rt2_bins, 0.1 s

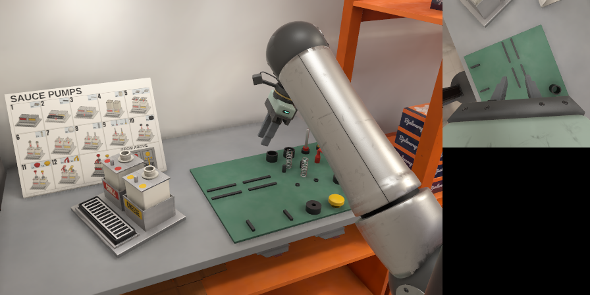R 652 -74 971, 11 37 -92, 96 -29 0, 38. Camera -176 382 1458, 81 -32 -48, -37 -93 -1

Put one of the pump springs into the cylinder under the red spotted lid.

0 128 111 123 130 128 120 167
